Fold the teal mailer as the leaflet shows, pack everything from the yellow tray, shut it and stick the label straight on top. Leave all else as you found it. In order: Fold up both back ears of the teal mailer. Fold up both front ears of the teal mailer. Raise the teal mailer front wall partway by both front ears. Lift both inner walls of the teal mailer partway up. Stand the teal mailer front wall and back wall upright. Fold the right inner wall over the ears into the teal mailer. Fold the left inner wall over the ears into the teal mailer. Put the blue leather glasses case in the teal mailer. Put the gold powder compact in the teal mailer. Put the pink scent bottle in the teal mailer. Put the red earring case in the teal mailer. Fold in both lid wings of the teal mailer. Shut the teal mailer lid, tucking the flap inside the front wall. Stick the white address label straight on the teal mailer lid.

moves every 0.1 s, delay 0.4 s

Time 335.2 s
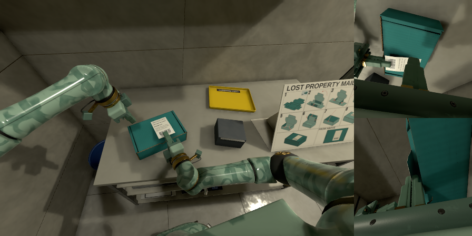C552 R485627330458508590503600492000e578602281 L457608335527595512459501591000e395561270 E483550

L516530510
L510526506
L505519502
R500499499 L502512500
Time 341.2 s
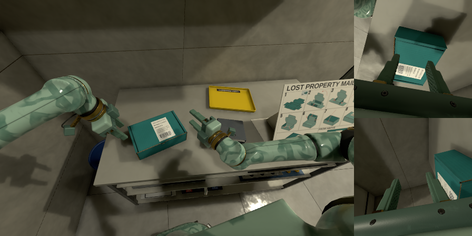C552 R513609338445510583505600492049e609575284 L448607320528595513458500591051e383561260 E483550

hold
hold
hold
hold
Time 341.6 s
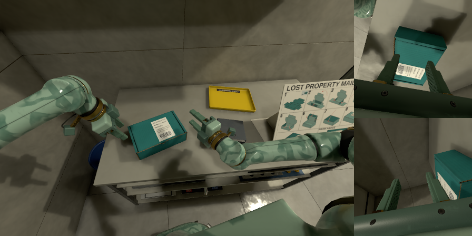C552 R513609338445510583505600492049e609575284 L448607320528595513458500591051e383561260 E483550

done
